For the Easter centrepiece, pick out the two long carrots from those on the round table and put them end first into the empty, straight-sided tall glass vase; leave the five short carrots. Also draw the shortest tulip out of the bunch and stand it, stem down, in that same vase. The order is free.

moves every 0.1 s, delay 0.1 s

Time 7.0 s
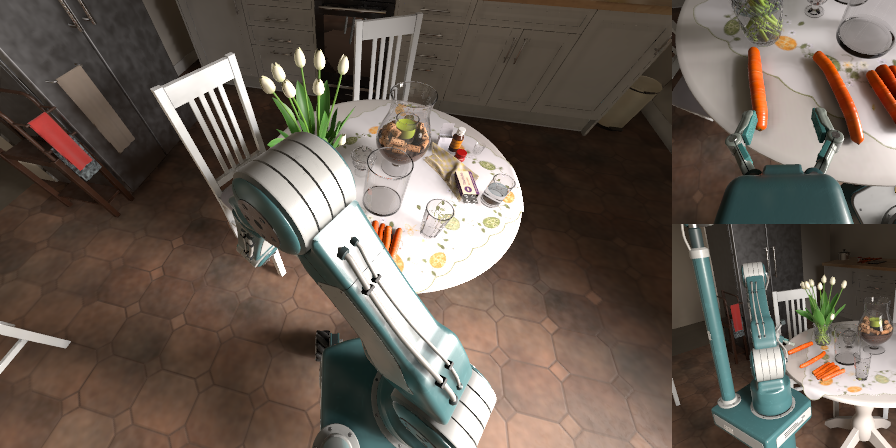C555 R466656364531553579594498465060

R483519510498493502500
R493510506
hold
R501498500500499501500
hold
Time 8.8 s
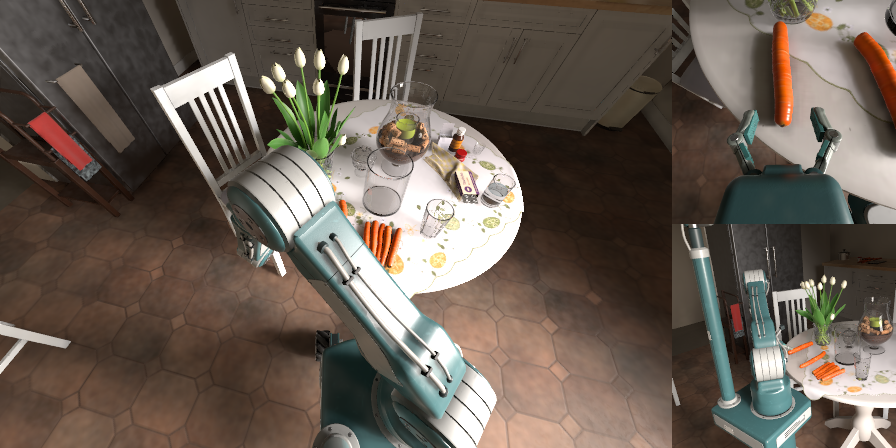C555 R457667369519556580597500477057

R502517511
R502512509
R502508507
R502505505
hold
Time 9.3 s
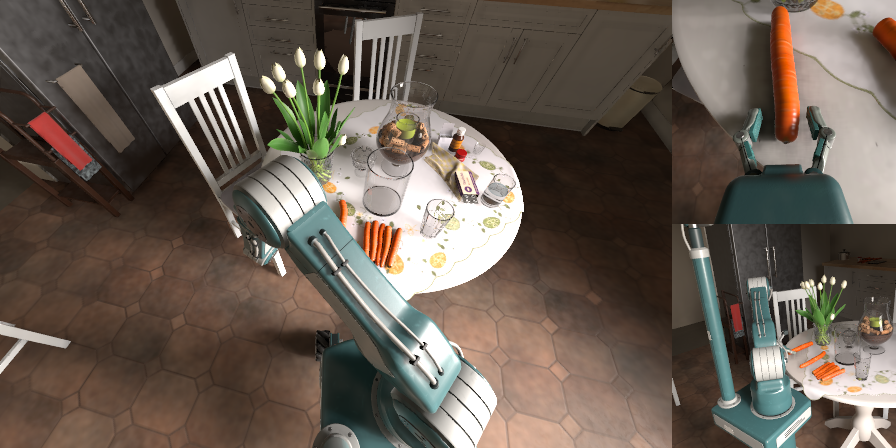C555 R457676374521555581597500475050

hold
hold
R501499499500500500460
R501499499500500500460
R501498499500500500460
R501499499500500500462
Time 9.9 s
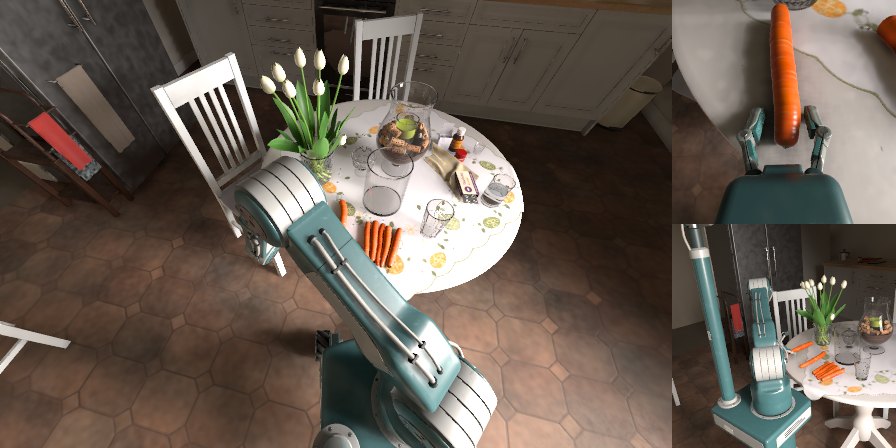C555 R457678376520555581597500475038

R502499500
hold
hold
hold
R501493499
R502486498499500500500
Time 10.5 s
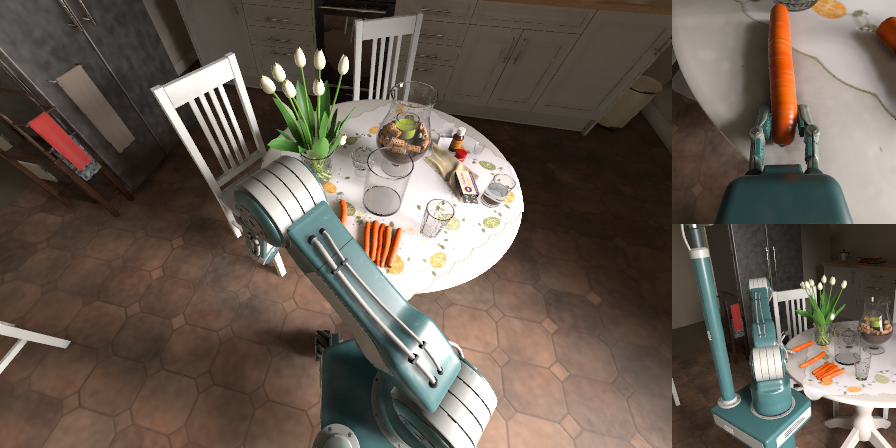C555 R457677376520555581597500476026

R503475495498500500500
R506466489497502499500
R512462480493504498500
R518460474489506498500
R521457476488508499500
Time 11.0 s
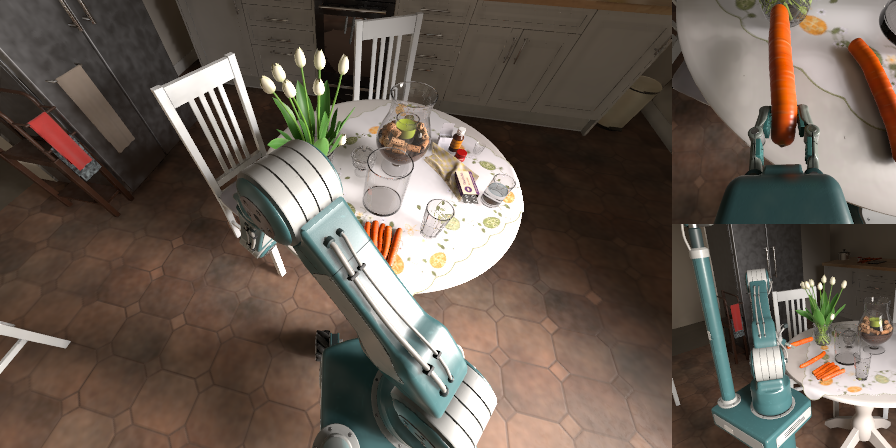C555 R461664371524561576596497473026

R522454482489510501500
R521452490491511502500
R520451497492511503500
R520450504492511504500
R520450508492511505500
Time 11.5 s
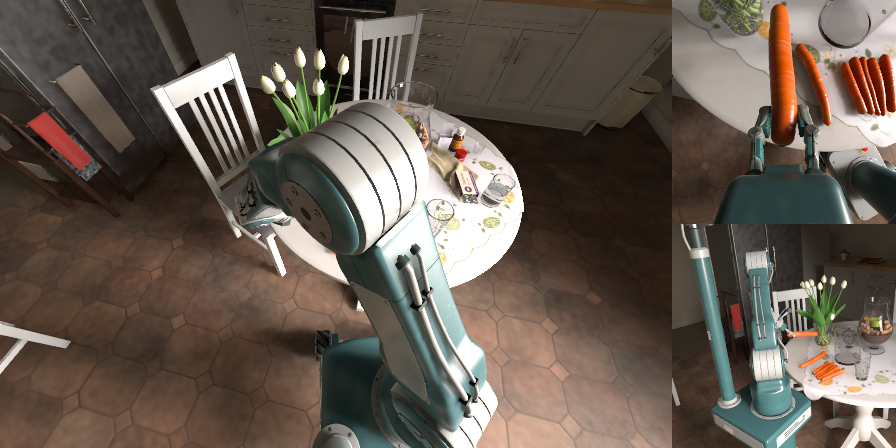C555 R472640363533575558590492458026

R521451511493511506500
R522452513493510506500
R523454514492509507500
R525456515492509508500
R528458516491508508500
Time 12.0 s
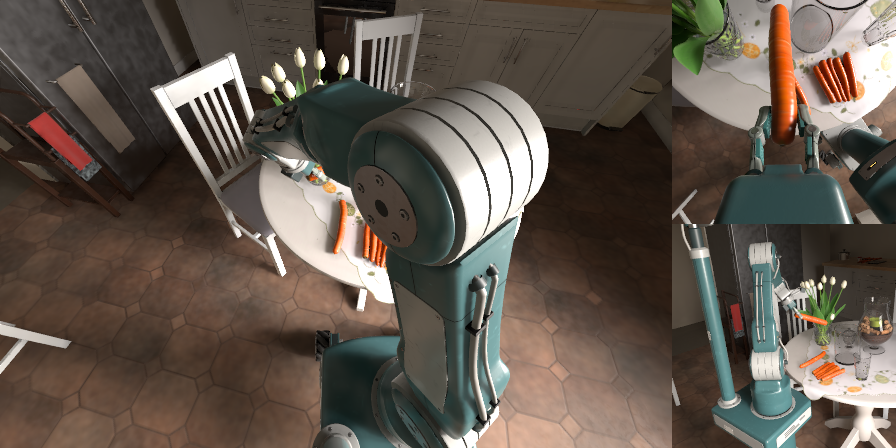C555 R483614369533586538581495442026

R530460517490507509500
R533464519489506510500
R537470520489506510500
R539480520488505511500
R540488520487503512500
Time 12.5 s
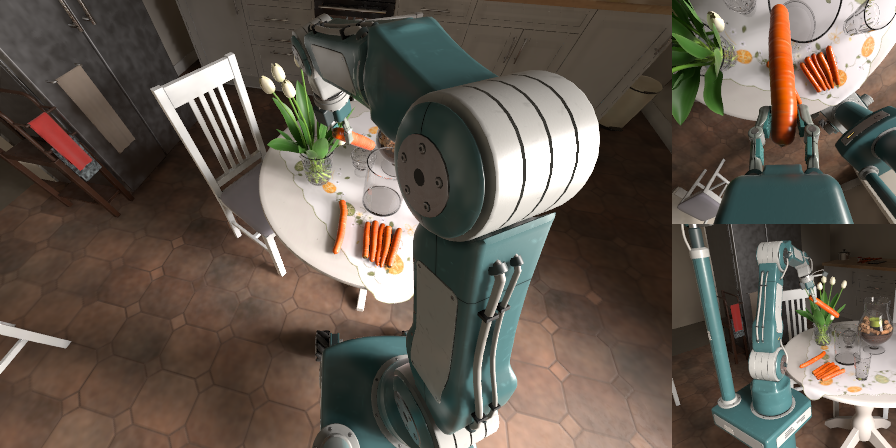C555 R500595380520597515573495432026

R539497518487502513500
R536503515489501513500
R526501509493500511500
R515497504496499509500
R507496501
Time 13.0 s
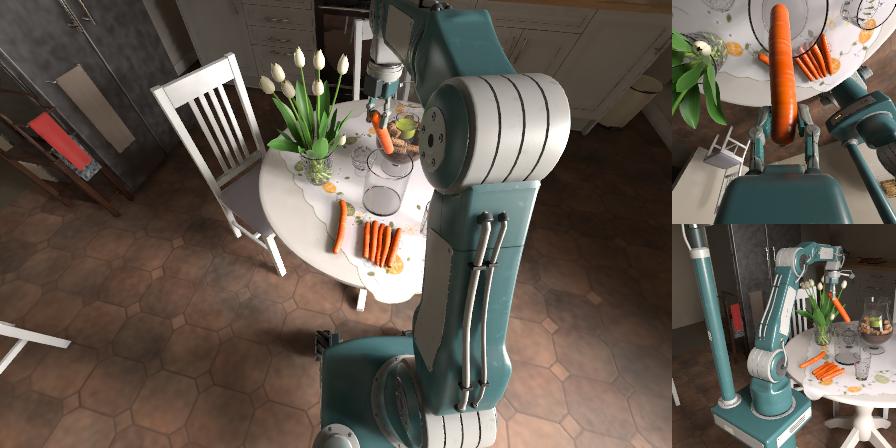C555 R524591388499600494572497430026

hold
hold
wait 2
R500499499
hold
hold
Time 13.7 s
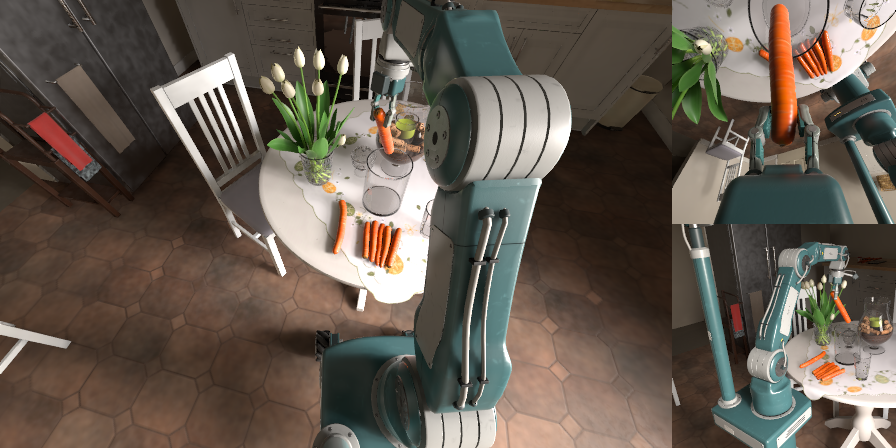C555 R526591388493599492572499431026

hold
R503509499
R505522500
R507534502
R508541502500500501500
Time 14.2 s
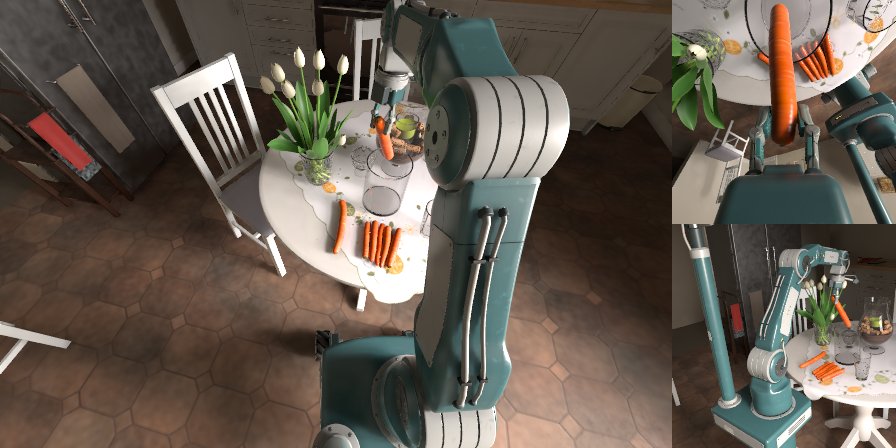C555 R527598389493599492573499431026

R508545502
R508544503
R508545503
R508543502
R507536501
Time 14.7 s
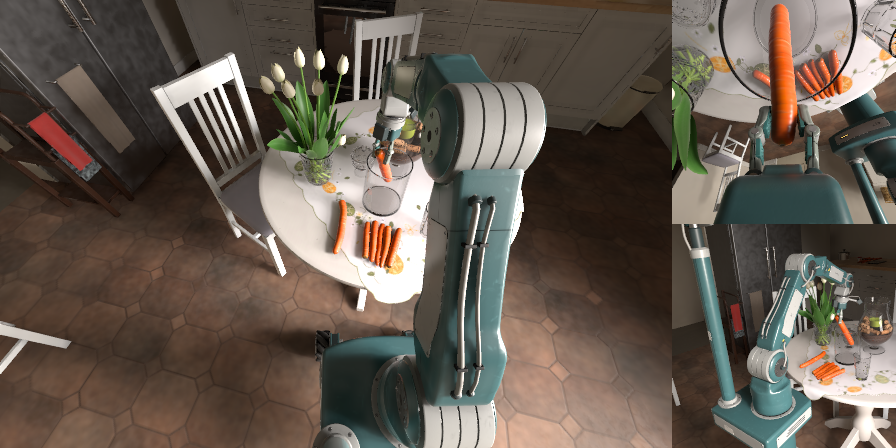C555 R531624391492599491573500431026

R506527501
R505519501
R504514501
R502510500
R502507499500500500517
